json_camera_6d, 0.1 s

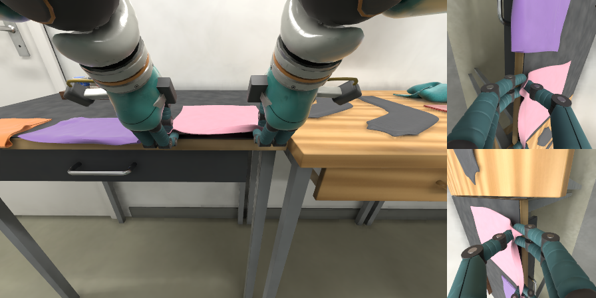R 73 -26 318, -2 37 93, 2 93 -37, 0, tips 0 -20 144, 12 -5 144, -12 -5 144. L -102 -27 323, 0 37 93, 0 -93 37, 0, tips 0 11 146, 12 -1 146, -12 -1 146. Base. Head 0 29. Camera 944, 0 -88 -48
{"right": {"position": [0.073, -0.026, 0.318], "rotation": [1.000, -0.005, 0.029, 0.016, 0.927, -0.374], "gripper": 0.000, "thumb": [0.000, -0.020, 0.144], "index": [0.012, -0.005, 0.144], "middle": [-0.012, -0.005, 0.144]}, "left": {"position": [-0.102, -0.027, 0.323], "rotation": [-1.000, 0.004, -0.001, -0.004, -0.930, 0.367], "gripper": 0.000, "thumb": [0.000, 0.011, 0.146], "index": [0.012, -0.001, 0.146], "middle": [-0.012, -0.001, 0.146]}, "base": [0.000, 0.000, 0.000], "head": [0.000, 0.498]}

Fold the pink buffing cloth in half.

{"right": {"position": [0.072, -0.026, 0.315], "rotation": [1.000, -0.005, 0.029, 0.016, 0.927, -0.374], "gripper": 0.000, "thumb": [0.000, -0.016, 0.142], "index": [0.012, -0.008, 0.143], "middle": [-0.012, -0.008, 0.143]}, "left": {"position": [-0.102, -0.027, 0.320], "rotation": [-1.000, 0.004, -0.001, -0.004, -0.930, 0.367], "gripper": 0.000, "thumb": [0.000, 0.000, 0.142], "index": [0.012, 0.006, 0.143], "middle": [-0.012, 0.004, 0.144]}, "base": [0.000, 0.000, 0.000], "head": [-0.002, 0.498]}
